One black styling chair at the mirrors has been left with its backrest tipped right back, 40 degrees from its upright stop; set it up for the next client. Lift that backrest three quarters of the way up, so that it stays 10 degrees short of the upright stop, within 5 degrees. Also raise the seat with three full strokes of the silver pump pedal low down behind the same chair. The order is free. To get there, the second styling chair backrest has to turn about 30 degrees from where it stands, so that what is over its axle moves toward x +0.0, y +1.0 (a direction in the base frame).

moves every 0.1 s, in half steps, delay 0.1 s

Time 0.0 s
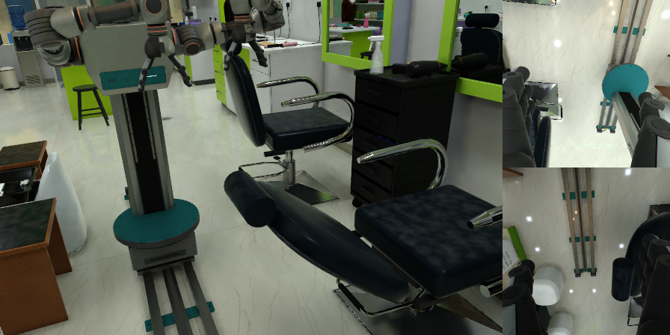C523 R423556569500600500594500535126t500425645i523574647m500574647r477574647e338510572 L487555640500600500406500465126t500576645i523426647m500426647r477426647e518518714

hold
Lt500492504i500504502m500504502r500504502
Lt500462511i500519507m500519507r500519507
Lt500429507i500542510m500542510r500542510
Lt500404490i500554508m500554508r500554508
Lt500412476i500549503m500549503r500549503
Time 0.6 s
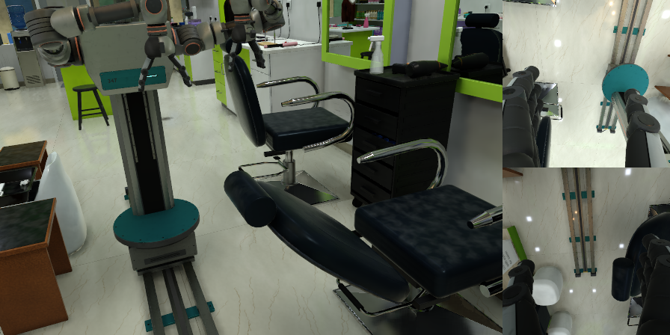C523 R423556569500600500594500535126t500425645i523574647m500574647r477574647e338510572 L487555640500600500406500465089t500549654i523442653m500442653r477442653e518518714

hold
Li500516498m500516498r500516498
Lt500480487m500513499
Lt500482486m500513499
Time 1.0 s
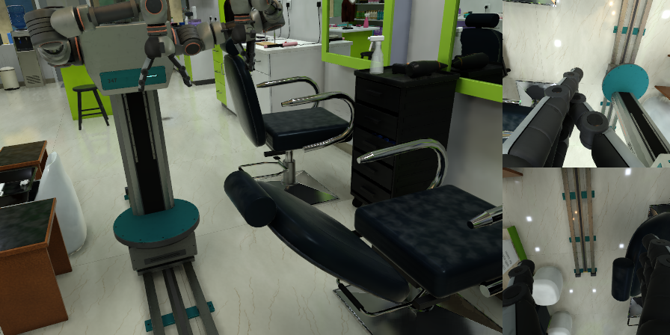C523 R423556569500600500594500535126t500425645i523574647m500574647r477574647e338510572 L487555640500600500406500465000t500481644i523489656m500470658r477489656e518518714

R500502500 L500502500t500485488m500517499
R500508500e500506500 L500508500t500485487m500514499e500508500
R500514500e500514500 L500514500t500484486m500513499e500514500
R500520500e500522500 L500520500t500483485e500522500
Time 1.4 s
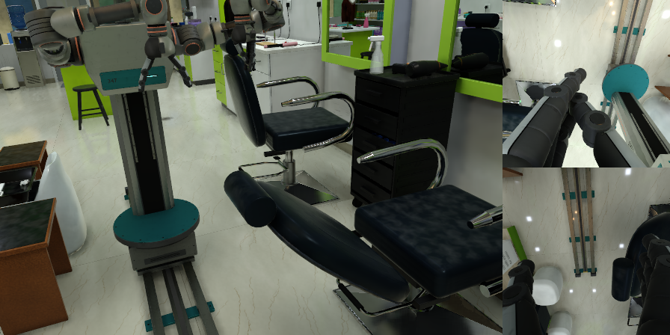C523 R423557569500600500594500535126t500425645i523574647m500574647r477574647e338510572 L487556640500600500406500465000t500481644i523491656m500468658r477491656e518518714

R500526500e500528500 L500526500t500482484m500513499e500528500
R500534500e500534500 L500534500t500482483m500511500e500534500
R500540500e500540500 L500540500t500481482m500512500e500538500
R500546500e500544500 L500546500t500480481m500509500e500542500
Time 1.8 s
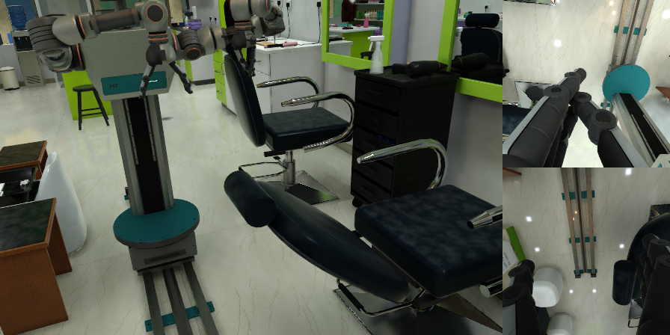C523 R423563569500600500594500535126t500425645i523574647m500574647r477574647e338516572 L487562640500600500406500465000t500483644i523491656m500470658r477491656e518524714

R500552500e499548497 L500552500t500482482e500546500
R500546500e500544500 L500546500t500487485m500508500e500544500
R500544500e500542500 L500544500t500488486m500509500e500542500
R500542500e500542500 L500542500e500542500
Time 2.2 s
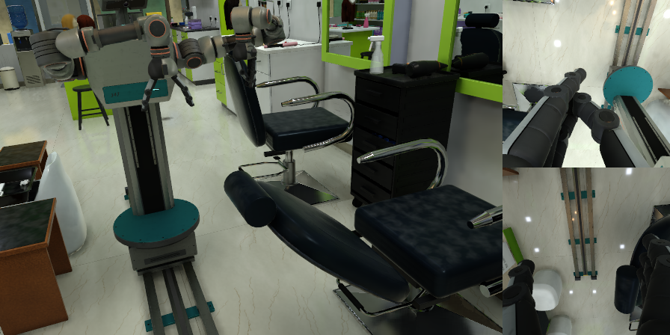C523 R423573569500600500594500535126t500425645i523574647m500574647r477574647e338526571 L487573640500600500406500465000t500481641i523491656m500468658r477491656e518534714

R500542500e500542500 L500540500t500488488m500508500e500542500
R500540500e500542500 L500540500e500542500
R500542500e500542500 L500540500m500507500e500542500
R500542500e500542500 L500542500t500488489e500542500
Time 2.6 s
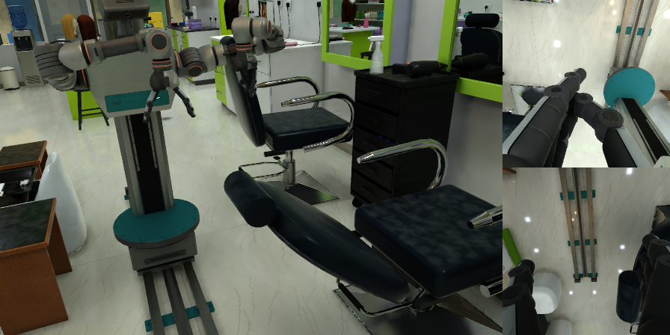C523 R423582569500600500594500535126t500425645i523574647m500574647r477574647e338536571 L487582640500600500406500465000t500481640i523491656m500468658r477491656e518543714

R500540500e500540500 L500540500e500542500
R500538500e500538500 L500538500e500540500
R500538500e500538500 L500538500t500489490e500538500
R500538500e500538500 L500538500t500488490e500538500
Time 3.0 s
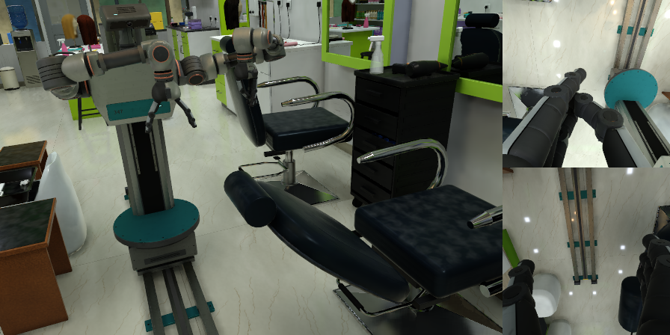C523 R423591569500600500594500535126t500425645i523574647m500574647r477574647e338544571 L487591640500600500406500465000t500481640i523491656m500468658r477491656e518552714

R500538500e500538500 L500538500e500538500
R500538500e500538500 L500538500t500489491m500507499e500538500
R500538500e500540500 L500540500t500488491m500507499e500538500
R500540500e500540500 L500540500m500508499e500538500
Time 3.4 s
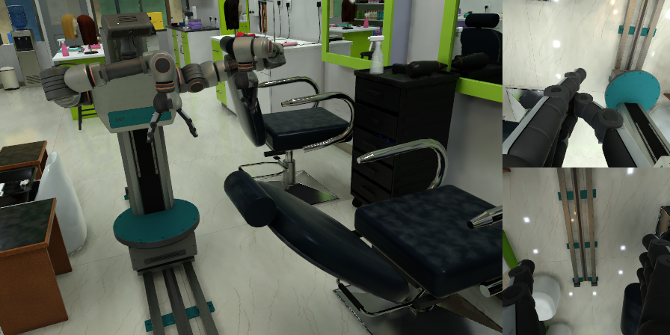C523 R423600569500600500594500535126t500425645i523574647m500574647r477574647e338553571 L487599640500600500406500465000t500482640i523491656m500468658r477491656e518561714

R500540500e500538500 L500538500t500488491m500507499e500538500
R500538500e500538500 L500538500m500509498e500538500
R500538500e500538500 L500538500t500484487m500507498e500538500
R500538500e500538500 L500538500t500488491e500538500
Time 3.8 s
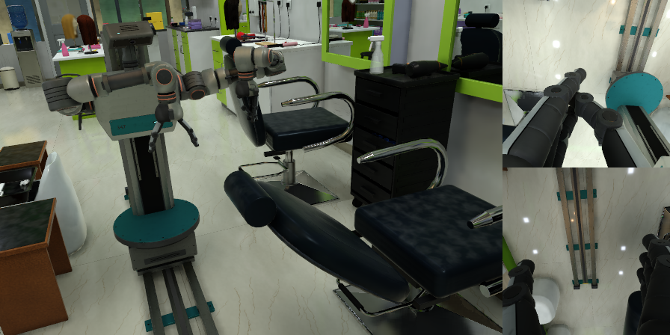C523 R423608569500600500594500535126t500425645i523574647m500574647r477574647e338561571 L487608640500600500406500465000t500482641i523491656m500469658r477491656e518569714

R500538500e500538500 L500538500t500488491m500509498e500538500
R500538500e500538500 L500538500t500491493m500513498e500538500
R500536500e500538500 L500538500t500493494m500511499e500538500
R500536500e500536500 L500536500t500492492m500510499e500538500
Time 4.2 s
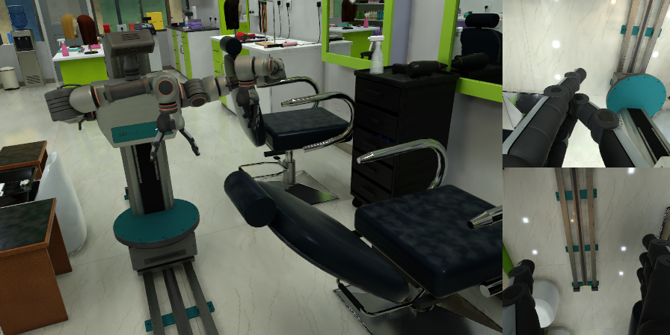C523 R423617569500600500594500535126t500425645i523574647m500574647r477574647e338570571 L487616640500600500406500465000t500477638i523491656m500468656r477491656e518577714

R500536500e500536500 L500534500t500493493m500510500e500536500
R500538500e500538500 L500538500t500493492e500538500
R500540500e500540500 L500540500t500491492m500510500e500540500
R500540500e500540500 L500540500t500493493e500540500
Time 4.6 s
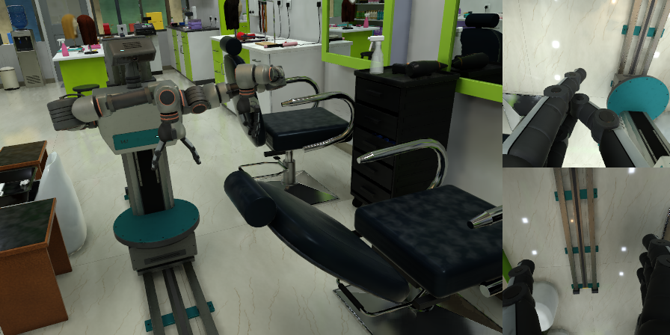C523 R423625569500600500594500535126t500425645i523574647m500574647r477574647e338578571 L487624640500600500406500465000t500477637i523491656m500468656r477491656e518585714

R500538500e500538500 L500538500e500538500
R500536500e500536500 L500536500t500491492m500512499e500536500
R500536500e500536500 L500536500t500489490e500536500
R500536500e500538500 L500538500t500492493e500536500
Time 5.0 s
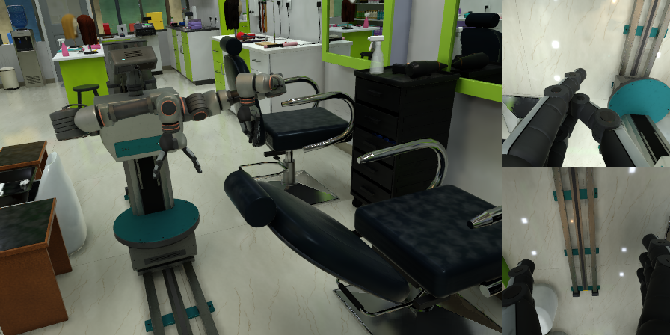C523 R423633569500600500594500535126t500425645i523574647m500574647r477574647e338586571 L487633640500600500406500465000t500477637i523491656m500468657r477491656e518594714

R500536500e500536500 L500536500t500491492m500510499e500536500
R500536500e500534500 L500534500t500492494e500536500
R499534502e500534500 L500534500t500491493m500512499e500536500
R500534500e500536500 L500534500t500492493m500510500e500536500
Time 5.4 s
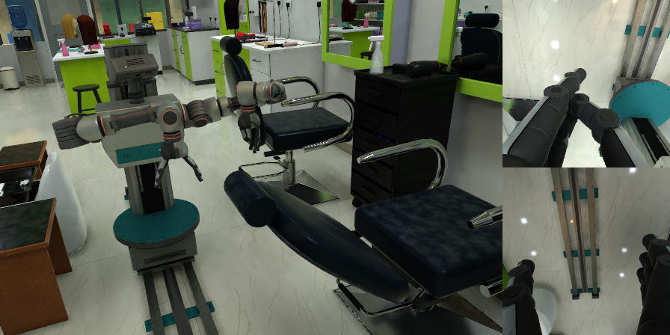C523 R423641569500600500594500535126t500425645i523574647m500574647r477574647e338594571 L487640640500600500406500465000t500477637i523491656m500468656r477491656e518602714

R500530500e501532503 L500530500t500491492m500512499e498534499
R500524500e501528503 L500522500t500492492m500511500e498528499
R500514500e501520503 L500514500m500512499e502520501
R500508500 L500510500t500493493
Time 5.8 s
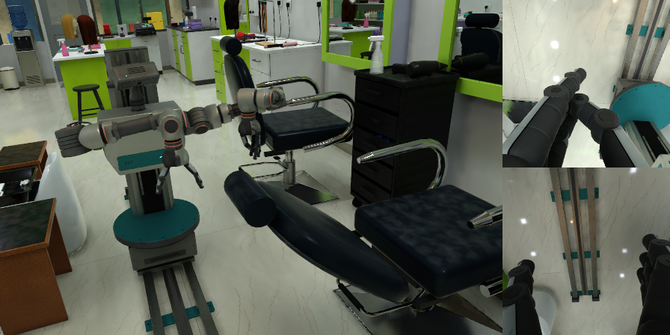C523 R423648569500600500594500535126t500425645i523574647m500574647r477574647e338601572 L487647640500600500406500465000t500476637i523491656m500468657r477491656e518609714

R500504500 Lt500492492m500511499
L500502500t500492493m500512499
Lt500489491m500510499
Lt500493494
Lt500492494m500512498
L491506495499502502500t500494495m500511499
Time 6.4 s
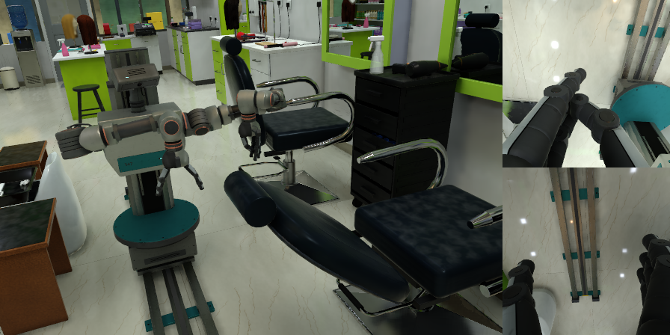C523 R423649569500600500594500535126t500425645i523574647m500574647r477574647e338602572 L487648640500600500406500465000t500476637i523491656m500468656r477491656e518610714

L474514485496504505500t500492493m500512498
L453526471492506510500t500493494m500510500
L433536460489506515500t500493493
L425546453485506518500t500492493
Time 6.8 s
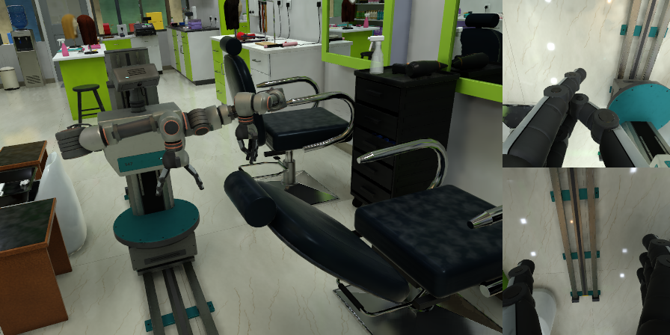C523 R423649569500600500594500535126t500425645i523574647m500574647r477574647e338602572 L481651636496600497405495468000t500476637i523491656m500468656r477491656e518609712

L426552450484504522500t500494494
L432560445481502525500t500493494m500510499e502504475
L441566442480498529500t500492493m500511499e505520480
L452572442479492531500t500494495m500512499e508540484
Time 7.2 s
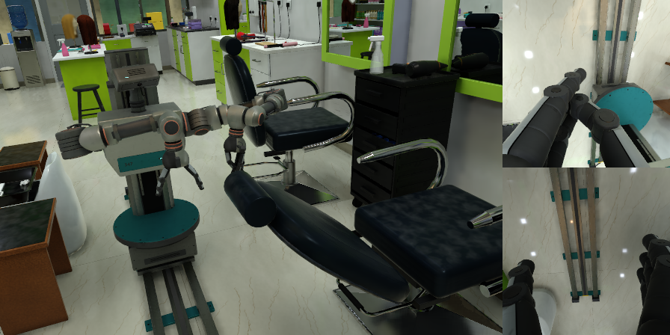C523 R423649569500600500594500535126t500425645i523574647m500574647r477574647e338602572 L465662625481597487406478472000t500476637i523491656m500467656r477491656e518609704

L467580440478486535500t500493494m500511499
L480584440479482537500t500492493m500510499
L494588443480478540500
L508592446483472539500t500494494
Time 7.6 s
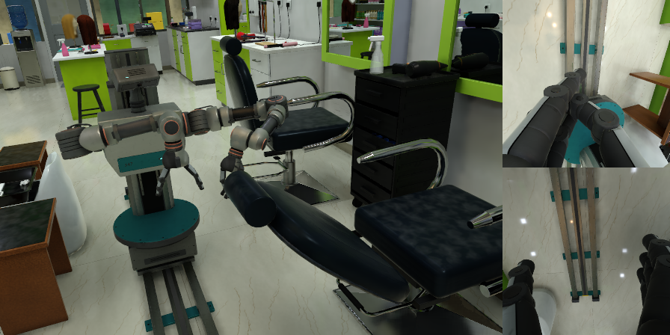C523 R423649569500600500594500535126t500425645i523574647m500574647r477574647e338603572 L457678612460587471418452470000t500476637i523491656m500468656r477491656e520617701

L524594449485466539500t500493494
L535592453487464538500t500492493m500510500
L546590458490460535500t500494494
L555588464494458532500
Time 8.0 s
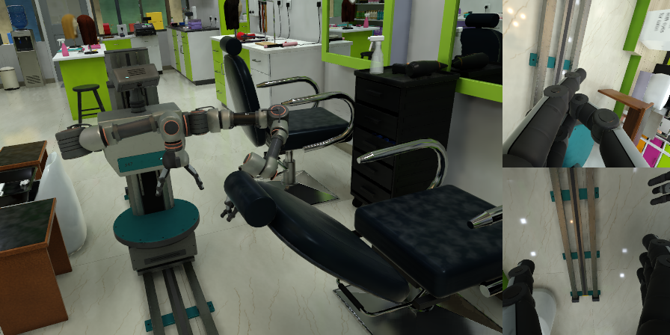C523 R423649569500600500594500535126t500425645i523574647m500574647r477574647e338603572 L460697600446569452443428460000t500476636i523491656m500467656r477491656e520630701

L561584470497456528500t500492493m500512499
L563578477499454527500t500494494m500511499
L567574483501452523500t500493494
L574572487504450520500t500492493
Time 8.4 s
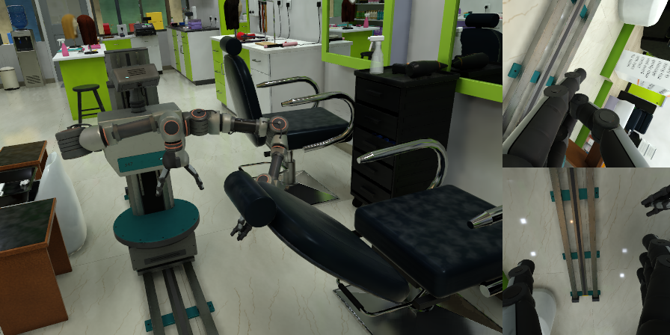C523 R423649569500600500594500535126t500425645i523574647m500574647r477574647e338603572 L472715593449556435475418449000t500476636i523491656m500468656r477491656e519645704

L577568492506448519500t500492494
L577564498508444515500t500490492
L575558504507444511500t500493495
L575552510508442507500t500493494m500511499
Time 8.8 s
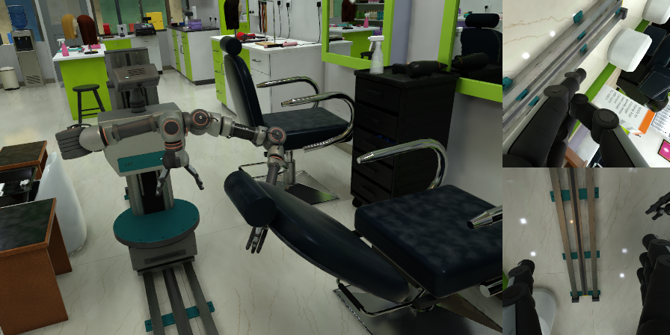C523 R423649569500600500594500535126t500425645i523574647m500574647r477574647e338603572 L488729590468553422508419442000t500475636i523491656m500467656r477491656e514660711

L573546514509442503500t500495496
L569538519508442501500t500494495
L564532524508442496500t500493493e447574533
L558528528507442492500t500495495e440578526
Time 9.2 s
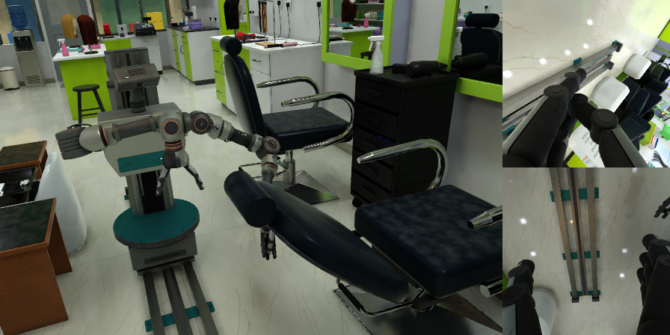C523 R423649569500600500594500535126t500425645i523574647m500574647r477574647e338603572 L503739593499558418534423446000t500475637i523491656m500467656r477491656e506675719

L553522531506442487500t500494494e432580519
L547516535505444485500t500495495e429578510
L542510538505446480500e427572503
L537508540503446478500m500511500
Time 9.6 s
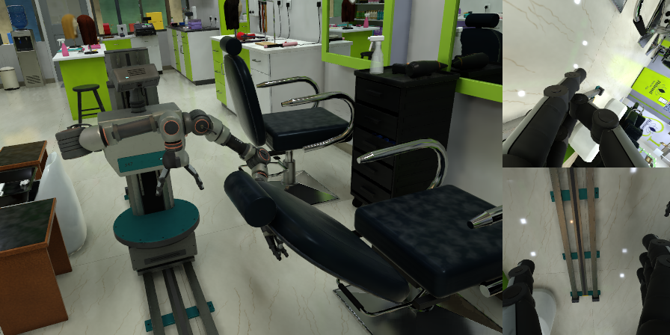C523 R423649569500600500594500535126t500425645i523574647m500574647r477574647e338603572 L515744600535560428548423459000t500475636i523491656m500467656r477491656e493690724

L532504543500446475500
L528500543499448472500t500492493
L523498544500450470500t500493494m500513499
L518494546498452468500m500511499
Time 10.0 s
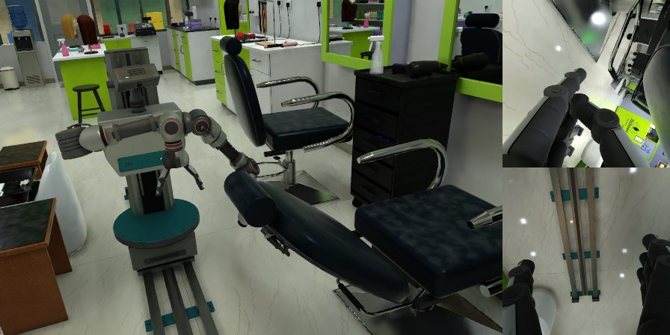C523 R423649569500600500594500535126t500425645i523574647m500574647r477574647e338603572 L523745609569552449547415477000t500476636i523491656m500467656r477491656e478703722

L511492548495454465500t500494495
L507488547493458464500t500492493m500512498
L506490538496466469500t500494495m500511499
L506492527498474476500m500510499
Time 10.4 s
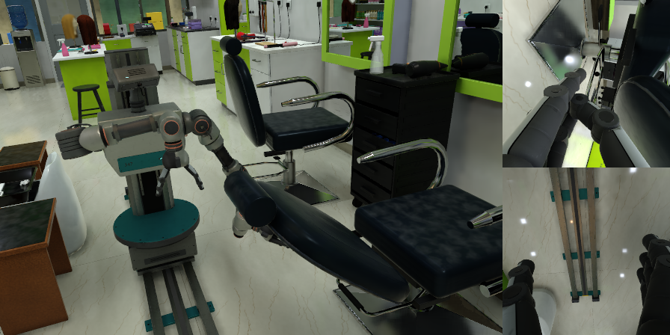C523 R423649569500600500594500535126t500425645i523574647m500574647r477574647e338603572 L527743620592531475530405493000t500476636i523491656m500468656r477491656e467711717

L504496514498486487500t500492494
Lt500493494
hold
L500500500m500511500
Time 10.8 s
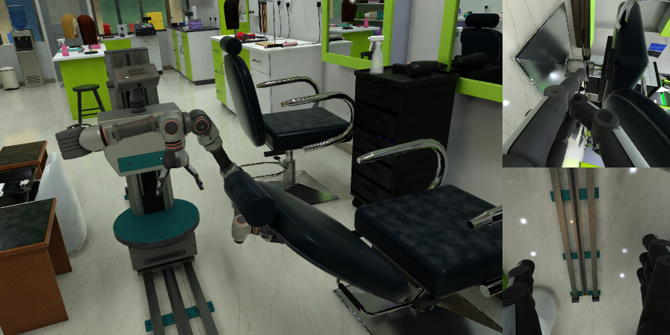C523 R423649569500600500594500535126t500425645i523574647m500574647r477574647e338602572 L528741624597520486520402497000t500475636i523491656m500467656r477491656e464713714

B501500500
B507500500
Lm500514498 B517500499
Lt500493494m500512499 B528500498
Lm500511499 B539500498
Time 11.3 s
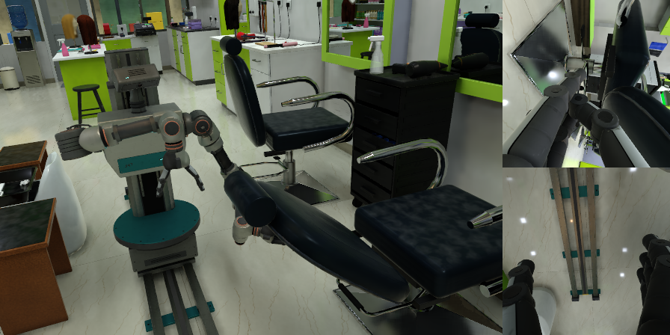C523 R424648565500600500594500535126t500425645i523574647m500574647r477574647e339602569 L529741619597520485520402497000t500475636i523491656m500467656r477491656e465713711

Lt500493495m500511499 B548500497
Lt500491492 B555500497
Lt500494495 B561500497
Lt500494495 B564500496
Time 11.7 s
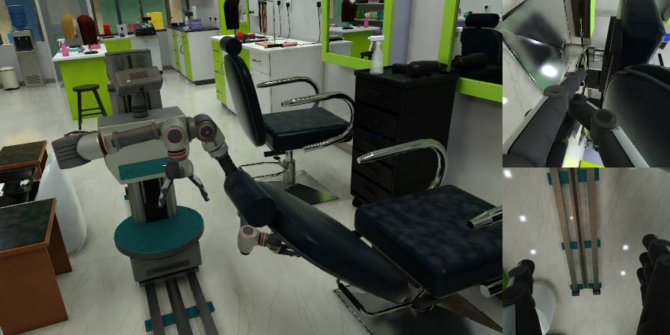C523 R431649544500600500594500534126t500425645i523574647m500574647r477574647e345603550 L536741598597520485520402497000t500474636i523491656m500466656r477491656e472713691

B566500496
B565501496
B562501497
B557501497
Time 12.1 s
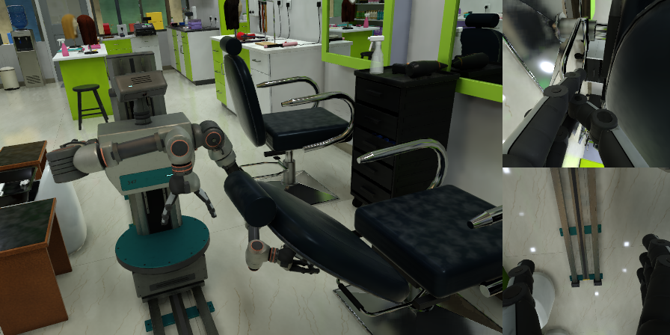C523 R439649516500600500595500533126t500425645i523574647m500574647r477574647e353602524 L545741569597520484520402496000t500474636i523491656m500466656r477491656e482713663

Lt500494494 B550501497
B542500497
Lm500512500 B533501498
B523501499
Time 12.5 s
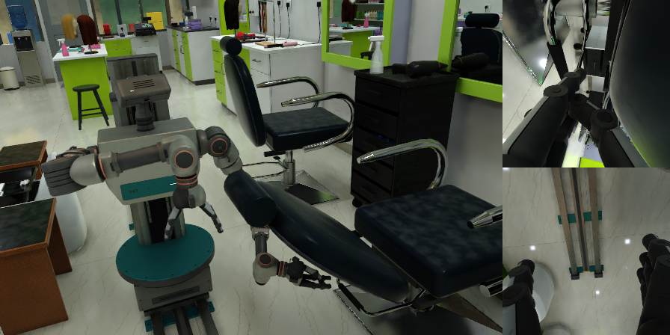C523 R445649496500600500595500532126t500425645i523574647m500574647r477574647e359603503 L551741547597520483520402496000t500474636i523491656m500466656r477491656e489713641

B512500500
Lm500514498
Lm500512499
hold
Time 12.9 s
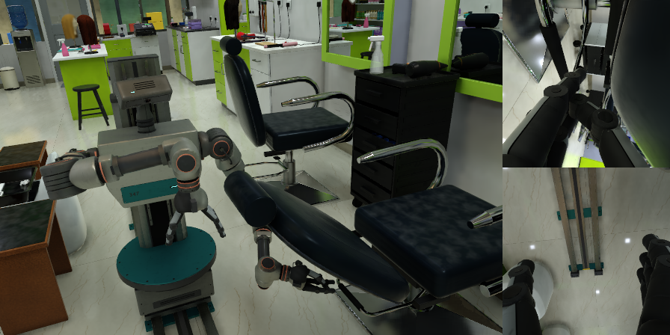C523 R447649491500600500595500532126t500425645i523574647m500574647r477574647e362603497 L553741543596520483520402496000t500475636i523491656m500467656r477491656e492713634

Lt500494495m500511499
hold
hold
L525500502t500494496
L552502503t500494495
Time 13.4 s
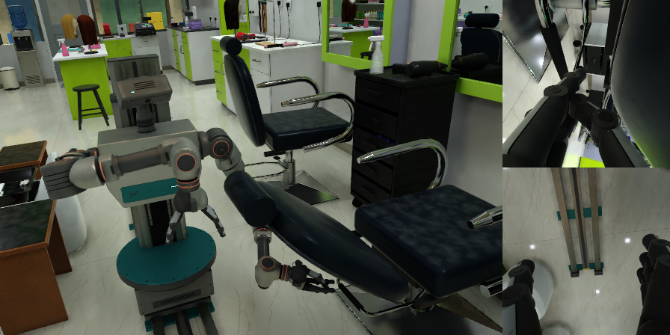C523 R447649492500600500595500532126t500425645i523574647m500574647r477574647e362603497 L553741543596520483520402496000t500475636i523491656m500467656r477491656e492713635

L571504503
L583506503t500494494
L587506504
L581508504
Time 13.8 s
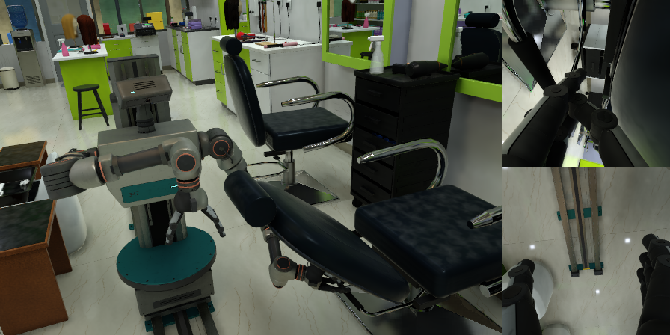C523 R447649491500600500595500532126t500425645i523574647m500574647r477574647e362603497 L570742544597520483519402496000t500474636i523491656m500467656r477491656e498710633

L558518503
L535532501t500494495
L516558501
L506586502m500512499
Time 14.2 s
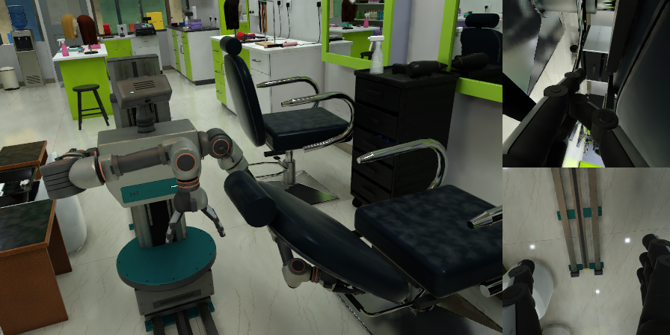C523 R446648492500600500595500532126t500425645i523574647m500574647r477574647e362602497 L582747544597519483519402497000t500475636i523491656m500468656r477491656e503707630

L503598503t500493493m500514499
L507598504t500494494m500516499
L506586506t500492492m500517499
L503570505t500492492m500518498
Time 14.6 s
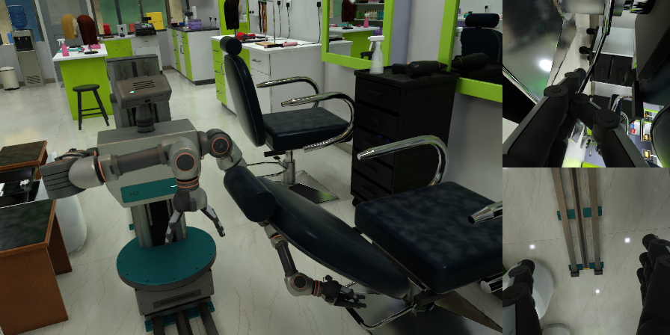C523 R446648492500600500595500532126t500425645i523574647m500574647r477574647e362602497 L583764545596520483520402497000t500478638i523491656m500471657r477491656e501709622

L499550504t500490491m500520498
L495534503t500486487m500519497
L493508502t500488489m500519497
L491474501t500486488m500520497
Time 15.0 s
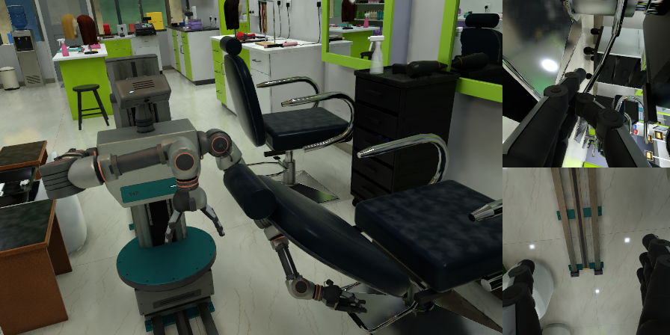C523 R446648492500600500595500532126t500425645i523574647m500574647r477574647e362602497 L584768545596522483522402496000t500482640i523491656m500474658r477491656e500709617

L487438500t500486488m500523496
L485420499t500487489m500525496
L489416501t500487488m500527496
L494422500t500486487m500530495
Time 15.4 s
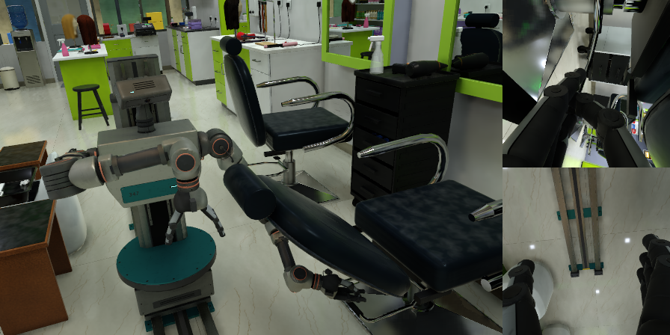C523 R446649492500600500595500532126t500425645i523574647m500574647r477574647e362603497 L582753544596522483522402496000t500482640i523491656m500473658r477491656e502709626

L496444501m500533494
L496470501m500519498
L498514499t500482485m500510499
L500556500t500484488m500507499
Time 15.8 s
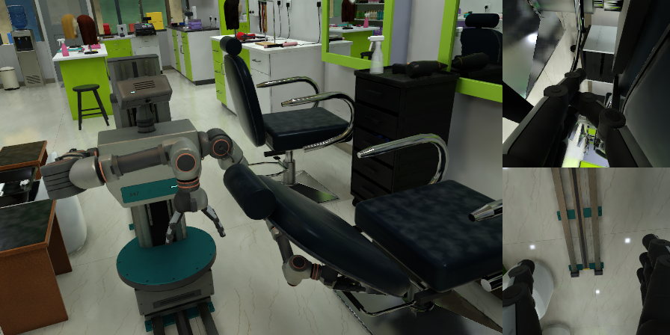C523 R446649492500600500595500532126t500425645i523574647m500574647r477574647e362603497 L581743545596520483520402496000t500484640i523491656m500473658r477491656e504707632

L502586501m500507499
L504598501t500485489m500513498
L507602504m500510498
L508594507t500484489m500513497
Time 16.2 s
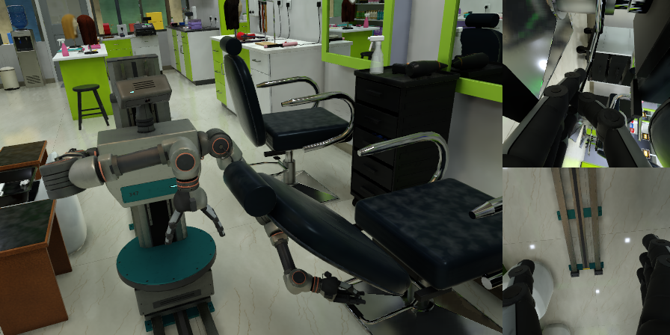C523 R446648492500600500595500532126t500425645i523574647m500574647r477574647e362602497 L582760544597520483519402497000t500484641i523491656m500472658r477491656e501709624

L506570506t500483487m500513496
L499544504t500486489m500511497
L493510502t500486488m500513497
L491480501t500489490m500516497
